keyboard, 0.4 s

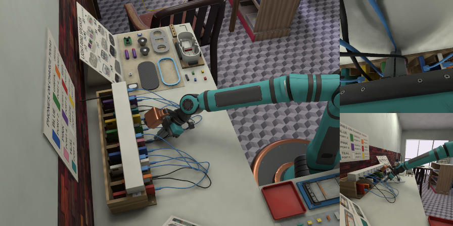R -82 1097 672, -67 69 -27, 38 0 -92, 1. Camera 1964, -2 81 59, 100 3 0

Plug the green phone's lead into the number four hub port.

> r11 z17
